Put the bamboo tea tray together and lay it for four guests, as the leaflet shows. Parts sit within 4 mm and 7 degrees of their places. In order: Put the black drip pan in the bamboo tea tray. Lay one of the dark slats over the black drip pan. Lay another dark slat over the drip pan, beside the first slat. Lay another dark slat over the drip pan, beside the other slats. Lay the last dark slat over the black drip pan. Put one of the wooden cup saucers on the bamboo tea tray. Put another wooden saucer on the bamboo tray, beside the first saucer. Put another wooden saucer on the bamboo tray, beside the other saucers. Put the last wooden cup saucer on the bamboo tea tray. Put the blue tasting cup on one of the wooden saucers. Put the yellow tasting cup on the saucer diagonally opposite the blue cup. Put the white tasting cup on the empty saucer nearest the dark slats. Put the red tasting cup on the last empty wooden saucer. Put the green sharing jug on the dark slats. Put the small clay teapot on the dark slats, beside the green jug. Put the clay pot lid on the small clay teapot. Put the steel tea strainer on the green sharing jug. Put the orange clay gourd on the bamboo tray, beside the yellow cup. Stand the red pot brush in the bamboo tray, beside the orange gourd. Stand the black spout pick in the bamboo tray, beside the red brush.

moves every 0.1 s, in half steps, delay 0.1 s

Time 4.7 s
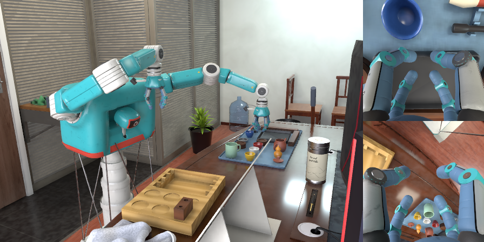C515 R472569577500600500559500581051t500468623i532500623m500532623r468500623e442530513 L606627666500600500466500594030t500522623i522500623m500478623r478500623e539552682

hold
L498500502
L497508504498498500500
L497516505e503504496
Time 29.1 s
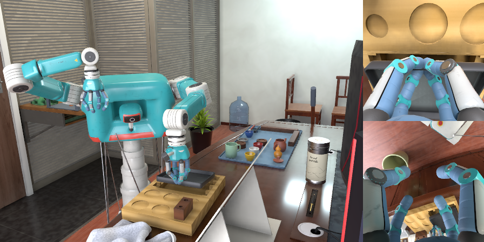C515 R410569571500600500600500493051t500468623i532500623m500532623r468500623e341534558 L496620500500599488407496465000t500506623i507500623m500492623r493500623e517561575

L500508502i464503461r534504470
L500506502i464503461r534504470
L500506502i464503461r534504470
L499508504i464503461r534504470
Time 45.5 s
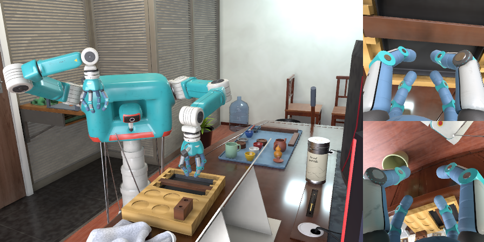C515 R410569571500600500600500493051t500468623i532500623m500532623r468500623e341534558 L513621524499600500413499451026t500519623i520500623m500479623r480500623e546558588

L583494576500476500500t500494497i490500496m500510496r510500496
L580494577500476500500t500497500i496500500m500504500r504500500
L579494575500476500500t500495499i493500498m500506498r507500498e564480578
L581494575502476500500t500493497i489500495m500510495r511500495e555476580
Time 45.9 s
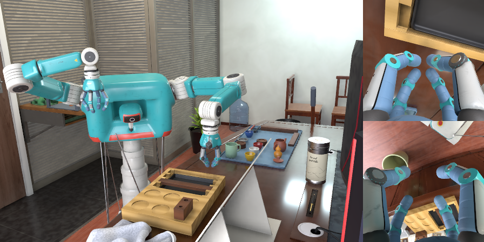C515 R410569571500600500600500493051t500468623i532500623m500532623r468500623e341534558 L531621541499600499423499436015t500514622i513500622m500486622r487500622e562554604

L581492575502476500500t500501501i501500501m500499501r499500501e550484584
L580494577500476500500t500498499i496500498m500504499r504500498e545484589
L582494578500476500500t500503503i506500504m500496504r494500504
L581494575502476500500t500499500i498500500m500501500r502500500
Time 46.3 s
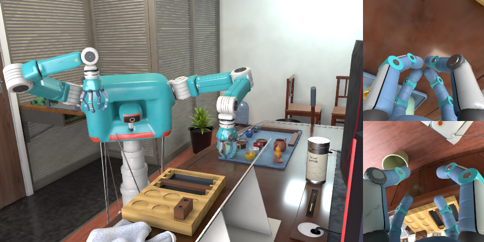C515 R410569571500600500600500493051t500468623i532500623m500532623r468500623e341534558 L546620555499600499435499424009t500512621i509500620m500489621r491500620e571551619

L579494575502476500500t500503501i505500502m500496502r496500502
L581494575500476500500t500501501i503500501m500498501r497500501
L581494575500476500500
L580494577500476500500m500499501
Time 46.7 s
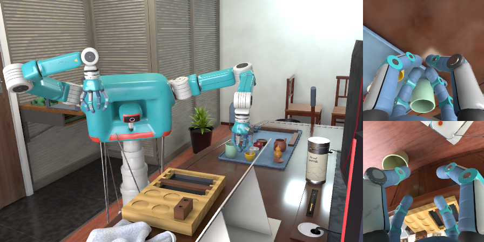C515 R410569571500600500600500493051t500468623i532500623m500532623r468500623e341534558 L566619574499600499452499412014t500514623i513500622m500487623r487500622e577547643

L580494577500476498500
L581494575500476498500
L581494575500476500500
L581494575502476500500
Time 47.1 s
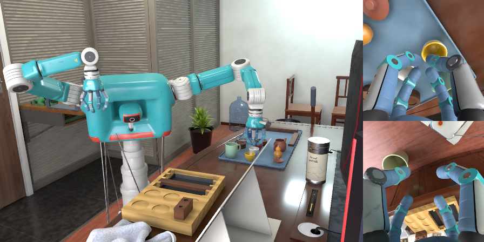C515 R410569571500600500600500493051t500468623i532500623m500532623r468500623e341534558 L584618590499600499469499405014t500513623i513500623m500486623r487500623e576543659

L578494577502476500500
L578496577500476500500
L580496577500476500500
L581496575500476498500
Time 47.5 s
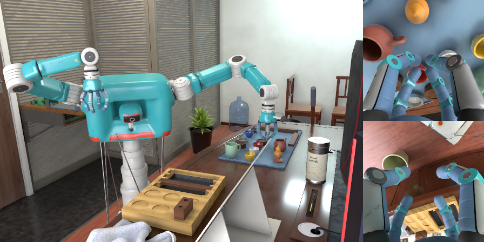C515 R410569571500600500600500493051t500468623i532500623m500532623r468500623e341534558 L602618607499600499487499401014t500513623i513500623m500486623r487500623e573540668

L581498575500476498500
L578498577500476500500e496504518
L578498577500476500500
L579498575500478500500
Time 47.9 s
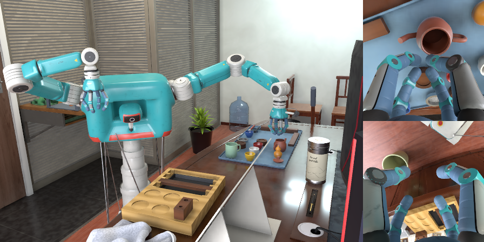C515 R410569571500600500600500493051t500468623i532500623m500532623r468500623e341535558 L619618623499600499505499400014t500513623i513500623m500486623r487500623e572540672

L580500577502476498500
L577510575502476498500
L574522570500478500500
L567530562500480500500
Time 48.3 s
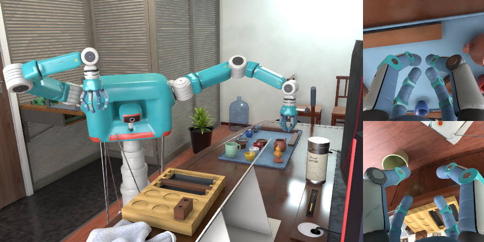C515 R410569571500600500600500493051t500468623i532500623m500532623r468500623e341534558 L637620640499600500523500403014t500513623i513500623m500486623r487500623e575544667

L555530552500484498500
L538522536500490498500
L522512521500494498500
hold
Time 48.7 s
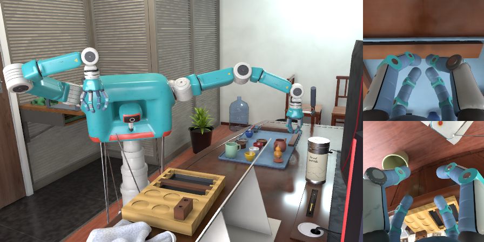C515 R410569571500600500600500493051t500468623i532500623m500532623r468500623e341534558 L646626648500600500531500405014t500513623i513500623m500486623r487500623e578551659

L502498502
hold
hold
L500510500
L500520500498500500500
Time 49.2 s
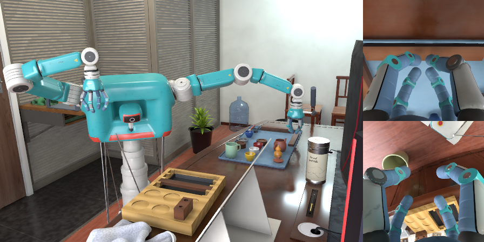C515 R410569571500600500600500493051t500468623i532500623m500532623r468500623e341534558 L646626648500600500532500405014t500513623i513500623m500486623r487500623e578552659

L500526500
L500524502
L500518502
L500512502
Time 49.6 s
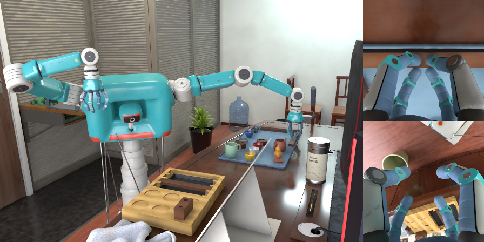C515 R410569571500600500600500493051t500468623i532500623m500532623r468500623e341534558 L646632648500600499532499405014t500513623i513500623m500486623r487500623e578554657

L498506500
hold
L495504503500500502500
L491504506t500501500
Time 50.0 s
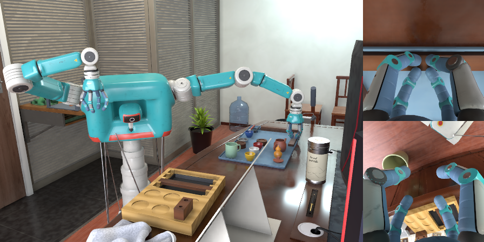C515 R410569571500600500600500493051t500468623i532500623m500532623r468500623e341534558 L646632648501600499532499405014t500513623i513500623m500486623r487500623e578554657

L486504509
L486502509
L486502509
L486502509m500498501
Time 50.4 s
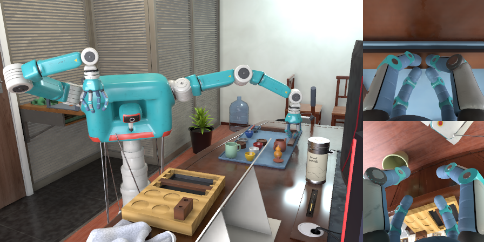C515 R410569571500600500600500493051t500468623i532500623m500532623r468500623e341534558 L644633650500600499532499405013t500514623i513500623m500487623r487500623e578551660

L488502508i501500501
L488502508
Lt500501501
Lm500501500
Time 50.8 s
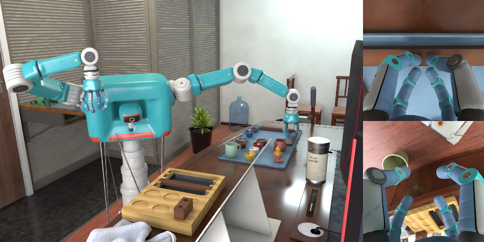C515 R410569571500600500600500493051t500468623i532500623m500532623r468500623e341534558 L642633651500600499532499405015t500514623i513500623m500486623r487500623e577549663

L498496502
L498488502
L500482502
L500482500t500503500i504500500m500496500r496500501
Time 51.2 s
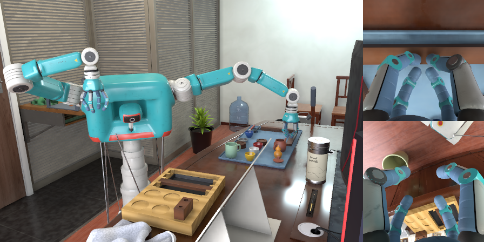C515 R410569571500600500600500493051t500468623i532500623m500532623r468500623e341534558 L641631651500600499532499405015t500514624i514500623m500487623r487500623e577548664

L500488500t500512500i512500500m500487500r487500501
Lt500519500i519500500m500480500r480500501
Lr483500500
hold
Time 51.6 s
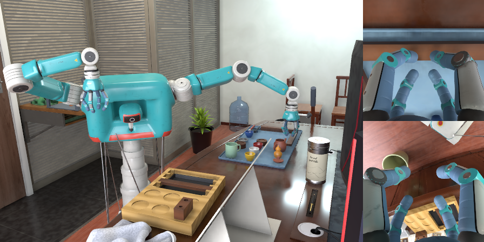C515 R410569571500600500600500493051t500468623i532500623m500532623r468500623e341534558 L641630651500600499532499405041t500528624i526500624m500474623r474500624e576548664

Lt500503499
hold
hold
hold
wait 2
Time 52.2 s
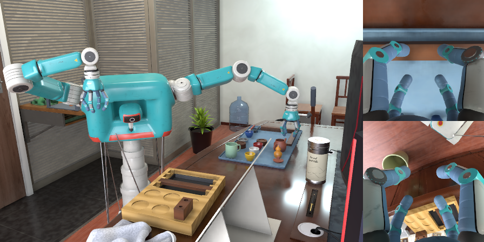C515 R410569571500600500600500493051t500468623i532500623m500532623r468500623e341534558 L641630651500600499532499405054t500534623i533500624m500466623r466500623e576548664

hold
L498500500
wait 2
L500498502
hold
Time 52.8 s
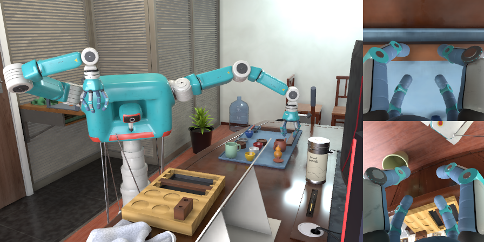C515 R410569571500600500600500493051t500468623i532500623m500532623r468500623e341534558 L641630651500600499532499405054t500534623i533500624m500466623r466500623e576548664

L502500502
L505506497
L507514493500498500500
L505518497
L502518500
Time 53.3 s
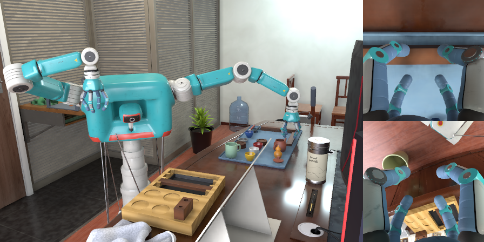C515 R410569571500600500600500493051t500468623i532500623m500532623r468500623e341534558 L642632650500600499533499405054t500534623i533500624m500466623r466500623e577550661

L500510502
hold
hold
Lt500496501i495500500m500505500r505500500
